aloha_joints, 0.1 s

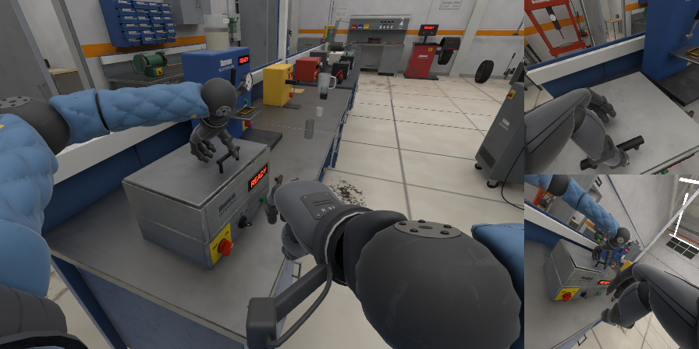R joints 107 4 -88 125 41 -71 86, 333 170 310, 27 33 -91, 59 69 42, 31, tips 15 27 125, 26 74 125, 6 75 125, -15 75 121. L joints 114 66 -107 99 -119 96 -42, 542 502 258, 42 -4 -91, 16 -98 12, 61, tips 16 0 123, 26 -78 125, 6 -78 125, -15 -78 121. Torso joints 419. Head 36 32. Camera 115 50 565, 69 49 -53, 58 -81 0
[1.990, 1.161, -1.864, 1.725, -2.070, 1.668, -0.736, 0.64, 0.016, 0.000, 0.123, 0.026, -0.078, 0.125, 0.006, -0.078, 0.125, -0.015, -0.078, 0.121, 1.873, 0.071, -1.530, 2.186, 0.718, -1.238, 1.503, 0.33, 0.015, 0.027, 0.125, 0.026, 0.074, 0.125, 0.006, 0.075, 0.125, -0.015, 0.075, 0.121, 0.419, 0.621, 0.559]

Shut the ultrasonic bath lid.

[1.991, 1.203, -1.864, 1.706, -2.086, 1.653, -0.777, 0.47, 0.018, -0.030, 0.121, 0.026, -0.078, 0.125, 0.006, -0.079, 0.124, -0.015, -0.078, 0.121, 1.874, 0.067, -1.530, 2.183, 0.718, -1.239, 1.503, 0.33, 0.015, 0.026, 0.125, 0.026, 0.074, 0.125, 0.006, 0.075, 0.125, -0.015, 0.075, 0.121, 0.419, 0.622, 0.560]
